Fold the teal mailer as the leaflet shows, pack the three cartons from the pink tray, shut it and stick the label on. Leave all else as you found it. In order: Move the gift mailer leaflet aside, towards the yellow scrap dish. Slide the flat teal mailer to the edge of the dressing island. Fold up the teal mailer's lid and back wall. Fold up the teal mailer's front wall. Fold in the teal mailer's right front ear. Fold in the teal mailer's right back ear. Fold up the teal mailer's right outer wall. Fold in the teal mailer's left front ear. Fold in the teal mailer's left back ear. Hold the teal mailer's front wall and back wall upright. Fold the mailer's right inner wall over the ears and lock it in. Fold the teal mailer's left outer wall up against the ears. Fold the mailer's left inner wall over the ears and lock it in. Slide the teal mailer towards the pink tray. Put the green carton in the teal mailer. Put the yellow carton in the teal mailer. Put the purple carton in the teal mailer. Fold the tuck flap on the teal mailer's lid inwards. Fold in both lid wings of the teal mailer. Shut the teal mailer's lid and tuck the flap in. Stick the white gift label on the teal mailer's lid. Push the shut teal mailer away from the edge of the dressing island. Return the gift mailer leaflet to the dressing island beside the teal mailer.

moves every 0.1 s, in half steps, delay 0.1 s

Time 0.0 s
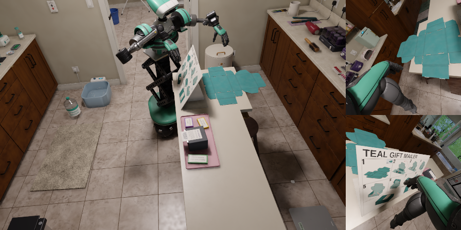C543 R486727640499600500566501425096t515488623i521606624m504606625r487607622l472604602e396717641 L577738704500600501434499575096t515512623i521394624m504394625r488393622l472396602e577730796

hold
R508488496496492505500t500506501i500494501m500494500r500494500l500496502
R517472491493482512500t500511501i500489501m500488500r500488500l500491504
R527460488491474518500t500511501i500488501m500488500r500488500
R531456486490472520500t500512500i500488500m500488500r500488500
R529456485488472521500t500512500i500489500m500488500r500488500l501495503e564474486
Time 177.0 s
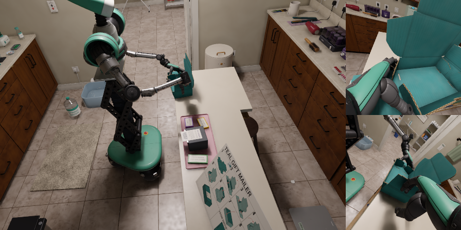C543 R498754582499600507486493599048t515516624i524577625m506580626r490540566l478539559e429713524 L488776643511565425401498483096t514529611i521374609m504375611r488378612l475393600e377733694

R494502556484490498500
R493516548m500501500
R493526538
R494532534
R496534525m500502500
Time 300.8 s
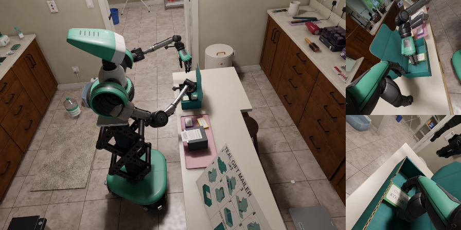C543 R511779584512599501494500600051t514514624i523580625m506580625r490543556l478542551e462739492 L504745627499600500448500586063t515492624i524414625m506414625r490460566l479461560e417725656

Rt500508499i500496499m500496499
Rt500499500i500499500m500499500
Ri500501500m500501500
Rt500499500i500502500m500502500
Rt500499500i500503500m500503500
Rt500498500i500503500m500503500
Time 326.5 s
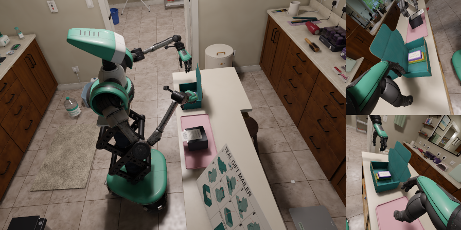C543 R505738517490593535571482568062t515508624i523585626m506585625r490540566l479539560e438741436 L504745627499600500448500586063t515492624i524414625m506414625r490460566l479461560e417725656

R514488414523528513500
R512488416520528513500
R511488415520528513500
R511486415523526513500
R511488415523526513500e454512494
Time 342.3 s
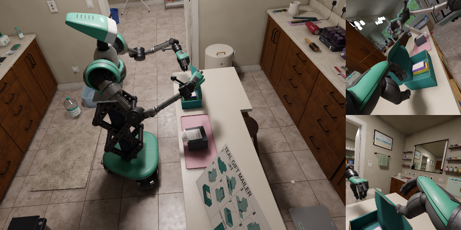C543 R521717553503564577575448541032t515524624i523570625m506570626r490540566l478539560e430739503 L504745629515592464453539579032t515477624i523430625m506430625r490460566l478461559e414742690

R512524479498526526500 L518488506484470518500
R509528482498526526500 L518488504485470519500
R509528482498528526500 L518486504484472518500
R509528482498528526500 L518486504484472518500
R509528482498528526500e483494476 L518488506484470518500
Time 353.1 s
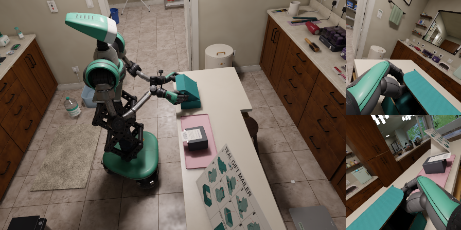C543 R504758562586539531539486409000t517540624i524557626m507552625r490543556l478542551e391763515 L500758609589540480472513405000t516462624i524445627m506449625r490457556l478459551e403761662

Lt497487495i497514495m500499500
hold
R505498506t498506498i499496499m499496498 L508494496t499494498i499507498
R511480509t500499500i500499500m500499500 L516476502t501500500i500500499m500501500
R521466506499498502500i500501500m500501500 L525462507t500501500i500499500m500499500
R526462500t500498500i500501500m500502500e533496503 L529460512t500502500i499499500e527488508
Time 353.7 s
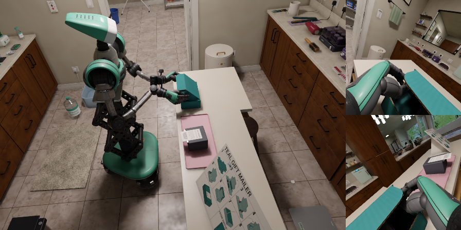C543 R506754562586540531540486409003t517538624i525558627m507553625r490543556l478542551e394763516 L502754610589540479472513405002t517463625i524443627m506448625r490457556l478459551e405760662

R529466489498498506500t499498500i500501499m500503500 L529464518501502506500t499503500i499498500m500497500
R531468483497500513500t499497500i500502499m500503500 L528468522500502513500t500503500i499498499m500497500
R530474481496494518500t499492500i499507499m500511500r500498503l501498502 L526474522501508518500t499508500i500491499m500489500r500502504l500500502
R528480481494482521500t499491500i499508500m500514500r500499503l500499502 L524480524504518521500t499509500i500490499m500485500l500501503
R521486483493476515500m500510500r500498506l501498506 L520486520506522515500t499507500i500493500m500487500r500502507l501502506
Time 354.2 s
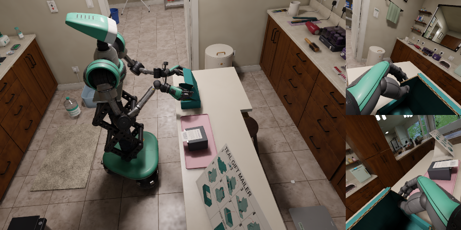C543 R513748558579550535546488412018t516531624i524565625m507564625r490542558l478541553e403761514 L509747615582551474464511407019t515470625i523435626m506437625r490458558l478459553e411757665

R511490489492476507500t499496500i500502500m500503500l500500504 L512490514507524508500t500503500m500495501r500500504
R506494489494478501500l500499502 L505496509506522502500m500501501r500500504l500500503
R505496491494478501500r500500502l500500502 L503498510506522499500r500500502l500500502
R492488481496480499500r500500502e489474446 L488486519504520501500r500500502l500500502e486486550
R468468463496484499500r500500502e474466429 L464466533503516500500r500500502e476484563
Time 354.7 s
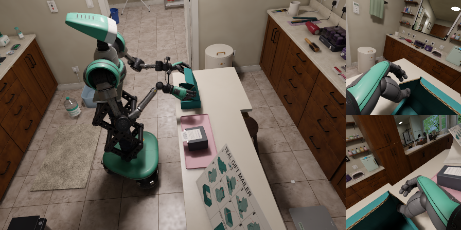C543 R515746556570555546562486422026t515526625i524567625m507567625r490541563l478540557e403756503 L510745617575555463448514416025t515473625i523433626m506433626r490459564l478460558e409754675

R459456442496480499500r500500502l500500502 L454456550504518501500e466476580
R471460429493472499500 L466462567507526501500r500501501l500500501e454460598
R492472435491466498500r500499501 L487472566508534499500e455444604
R508486453493462499500l501499500 L503486551507538501500
R516498472494462501500 L514498531504540501500
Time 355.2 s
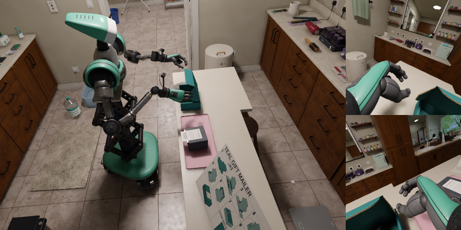C543 R508738542559557558577481440025t515527624i524567625m507567625r490540566l478540559e394737480 L503737630565557450430519431025t515473625i523433626m506433626r490460566l478461560e399744698

R520502488496460499500 L517502514504540501500
R518504499496460499500 L519504505504540498500
R516504505496460499500 L517504501504540498500
R516506505497462500500 L517506501503536500500
R516506499497468500500 L517504501503532500500
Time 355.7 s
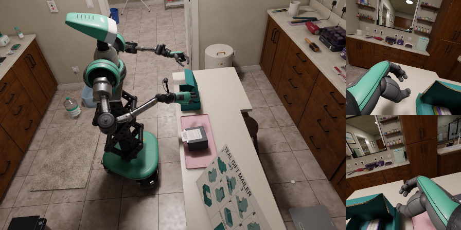C543 R512739542535560572594479471025t515527624i524567625m507567625r490540566l479539559e400715470 L506738632544560433411521460025t515473625i523433626m506433626r490460566l478461560e398731708

R516504495498474499500 L516504499503530500500
R517506498496472499500e526518512 L514506498503532500500
R516506502496466499500e529554525 L517506498503534500500
R515506507497460500500 L520506500504536501500
R517506508498460499500 L521506499504538501500e535492487
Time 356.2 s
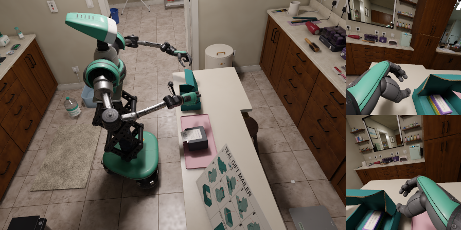C543 R516741541512562578598479502025t515527624i524567625m507567625r490540566l479539559e408720474 L509740631521562424403521491025t515473625i523433626m506433626r490460566l478461560e405721711

R519504508497460498500 L521506499504540501500e536518473
R518506509497460498500 L518508494503542500500e541530464
R517506508496460499500 L518506494503540500500
R517506508496460499500 L518506494503540500500
R518504506494462498500 L518504494503540500500
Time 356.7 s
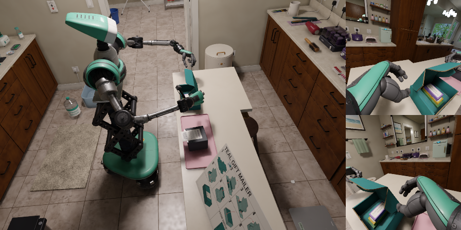C543 R519742543487563576592478534025t515527624i524567625m507567625r490540566l479539559e423728486 L513741631496564423405521522025t515473625i523433626m506433626r490460566l478461560e416726702

R518506509496462499500 L518504494503540500500
R514504505496470499500 L514504495503530500500
hold
hold
L494498501501500498500
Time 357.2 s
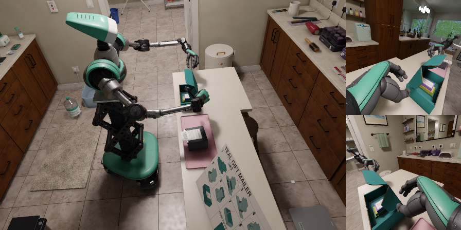C543 R522743544470565569581479555025t515527624i524567625m507567625r490540566l479539559e435725495 L516742630478565427413521545025t515473625i523433626m506433626r490460566l478461560e425726694

R497498500500500500500
L500500500
hold
hold
R495500519500504503500 L504498472500502500500
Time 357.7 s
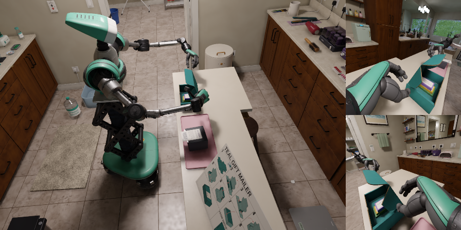C543 R521743544470565569581479555025t515527624i524567625m507567625r490540566l479539559e435725495 L516742630478565428413521545025t515473625i523433626m506433626r490460566l478461560e425726694

R491498538500506503500 L509498443500504503500
R490500548 L511500427
R496500545500502500500 L511500430500502503500
R499500540 L508498441
R500498533 L504500450e516496482
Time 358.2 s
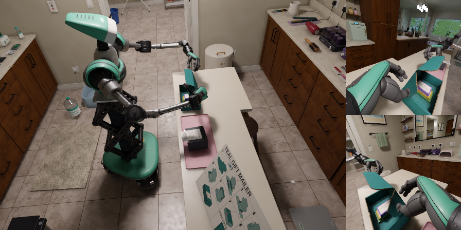C543 R520743554471565570583480553025t515527624i524567625m507567625r490540566l479539559e433728495 L518742616475565428414519547025t515473625i523433626m506433626r490460566l478461560e431726687

R498498526 L501500460
R497498520 L499498469
R491502511501500493500 L500498474
R486506505501500486500t502502500 L499500479500500497500
R480510500501502476500e464516475 L493502487499500492500t502497499
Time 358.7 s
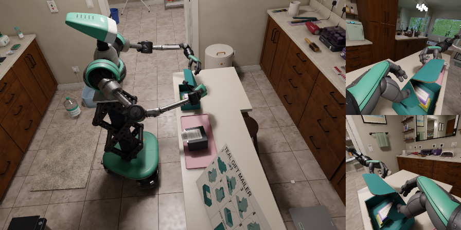C543 R519744559474567570581476553026t514526625i524567625m507567625r490540566l479539559e432730495 L518742607475565428414520547028t513476625i523433626m506433626r490460566l478461560e433726684

R476512499502502471500 L485506493499500484500t503496499
R482510501500500480500t502502500 L478510498501500476500t504495499
R490506503 L477510497502500471500t504495499
R498502503501500498500 L484508498500500480500t504495499
L492506497499500492500t504496500
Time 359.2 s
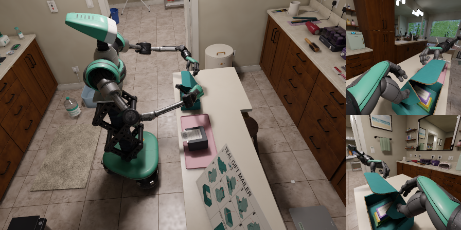C543 R516746559484569570578465553026t515526625i524567625m507567625r490540566l479539559e426732491 L515744606487569429419534548025t514473624i523433626m506433626r490460566l478461560e427731688

Rt502503499 L497502498
hold
Rt502504499
Lt503499500
R499502502501500496500 L497504500500500497500t503500501
